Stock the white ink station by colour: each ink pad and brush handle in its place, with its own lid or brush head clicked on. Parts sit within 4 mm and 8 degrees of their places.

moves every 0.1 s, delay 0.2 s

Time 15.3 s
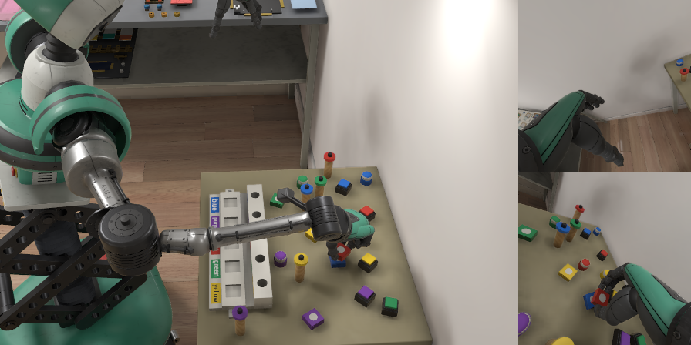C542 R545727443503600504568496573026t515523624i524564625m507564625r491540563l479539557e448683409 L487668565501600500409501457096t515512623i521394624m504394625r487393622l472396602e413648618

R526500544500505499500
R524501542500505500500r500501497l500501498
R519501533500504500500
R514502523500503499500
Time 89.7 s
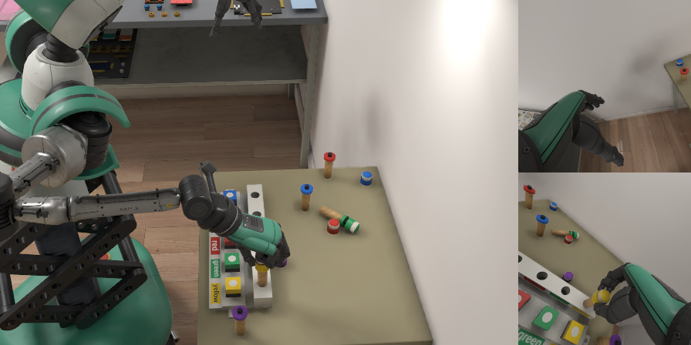C542 R503713421507600498600493507020t517526625i524562625m506560624r490543556l478542551e392662406 L487669565501600500409501458096t515512623i521394624m504394625r487393622l472396602e413648618

R500505500
R500505500
R500505500
R500503500
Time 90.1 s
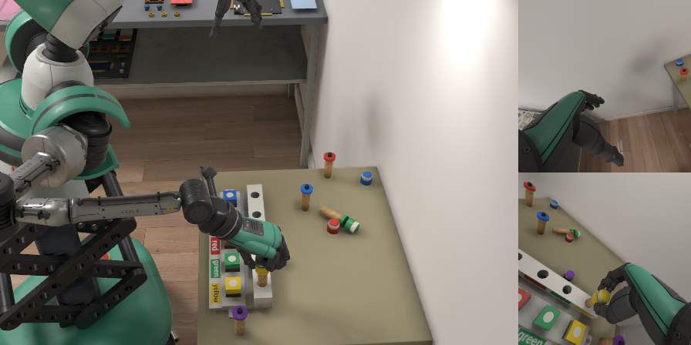C542 R503715421507600498600493507020t517526625i524562625m506560624r490543556l478542551e392662406 L487669565501600500409501458096t515512623i521394624m504394625r487393622l472396602e413648618

R500501500
hold
hold
Rt500516496i499493498m500492496
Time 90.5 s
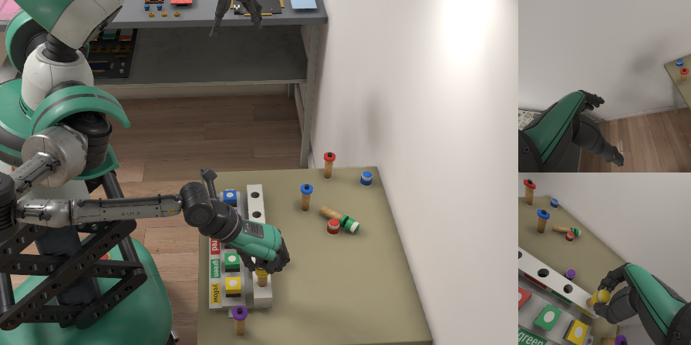C542 R503717421507600498600493507020t517526625i524562625m506560624r490543556l478542551e393662406 L487669565501600500409501458096t515512623i521394624m504394625r487393622l472396602e413648618

Rt500505499i500498499m500497499
R500500500t500499500i500501500m500501500
Rt500499500i500501500m500501500
Rt500499500i500502500m500502500
Rt500498500i500502500m500502500
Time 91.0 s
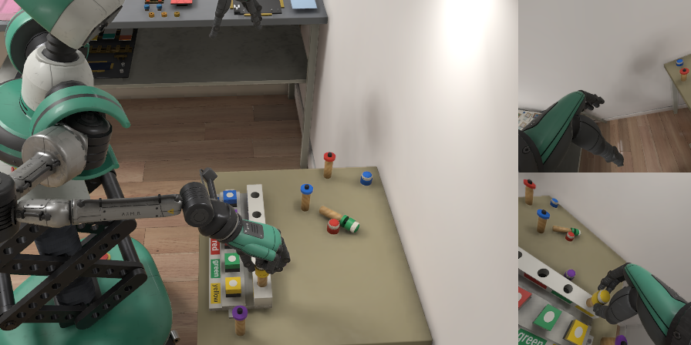C542 R503717421507600498600493507023t517524625i524563625m506562625r490543556l478542551e393662406 L487669565501600500409501458096t515512623i521394624m504394625r487393622l472396602e413648618

Rt500495500i500507500m500508500r500499501l500499501
Rt499491500i500512500m500513500r500499502l501498504
Rt499488500i500516500m500517501r500498506l500499503
Rt499492500r500499504l501498505
Rl500500503
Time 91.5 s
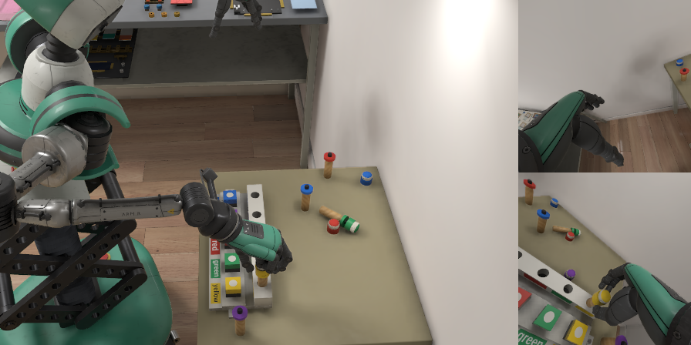C542 R503717421507600498600493507036t516519625i524570625m506570625r490542557l478541552e393662406 L487669565501600500409501458096t515512623i521394624m504394625r487393622l472396602e413648618

Rr500498503l500500503
Rr500498503l500500502
Rt500501500r500499503
hold
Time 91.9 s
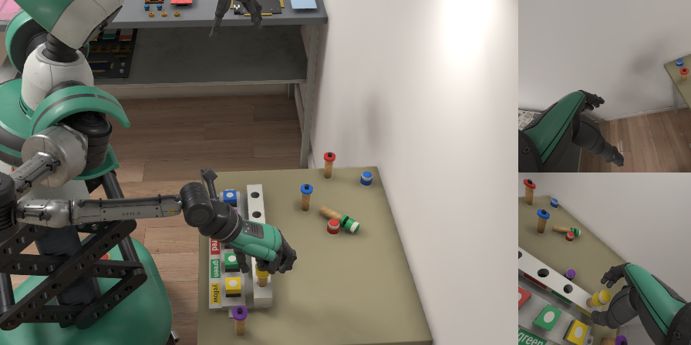C542 R503717421507600498600493507055t515512625i524582625m506581626r490541561l478540556e393662406 L487669565501600500409501458096t515512623i521394624m504394625r487393622l472396602e413648618

Rr500501501l501500501
Rr500501501
R499498500r500501501
R500496500r500501501l500499501
R500489500r500500501
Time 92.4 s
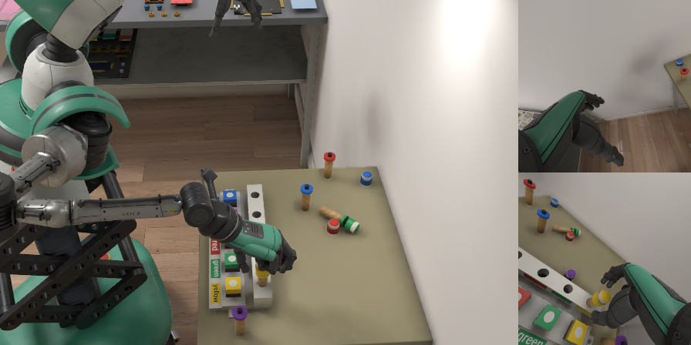C542 R503717421507600498600493507055t515512625i524582625m506582626r490540565l479540559e393662406 L487669565501600500409501458096t515512623i521394624m504394625r487393622l472396602e413648618

R500482500
R502479502500502500500
R506481507501505500500
R516487517501512500500e521489498
